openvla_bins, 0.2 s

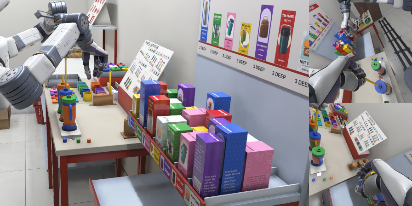R -233 -107 1355, -5 95 30, 52 -23 82, 24, tips 15 27 125, 24 66 125, 6 66 125, -10 40 66, -21 39 59. L -404 -220 1626, -5 95 30, -62 -26 74, 0, tips 15 -39 124, 24 -52 125, 6 -50 125, -10 -41 61, -22 -40 56. Base. Camera 1471, 5 -95 -29

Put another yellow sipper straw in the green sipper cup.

128 128 128 128 128 128 64 128 128 128 128 128 128 128 128 128 128 128 128 128 128 128 125 144 137 123 129 125 0 128 128 128 128 128 128 128 128 128 128 128 128 128 128 128 128 128 128
